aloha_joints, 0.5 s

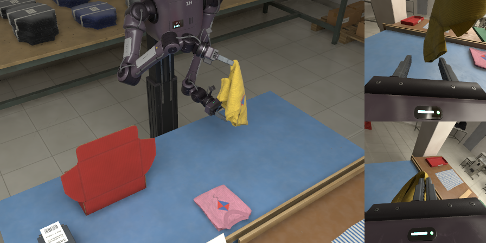R joints 34 30 -18 119 -63 -30 43, 556 -33 524, 65 66 -37, 75 -47 47, 4. L joints -6 -7 -47 71 63 5 11, 489 44 165, 94 26 -21, 27 -96 0, 60. Torso joints 930. Base. Camera 1726 -1052 1350, -67 44 -60, 55 83 -1
[-0.109, -0.123, -0.817, 1.247, 1.098, 0.079, 0.196, 0.55, 0.594, 0.527, -0.308, 2.085, -1.097, -0.530, 0.743, 0.03, 0.930, 0.000, 0.000, 0.000]

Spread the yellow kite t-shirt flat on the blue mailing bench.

[0.032, -0.123, -0.845, 1.096, 1.105, 0.002, 0.299, 0.52, 0.591, 0.528, -0.307, 2.089, -1.096, -0.531, 0.744, 0.03, 0.931, 0.000, 0.000, 0.000]
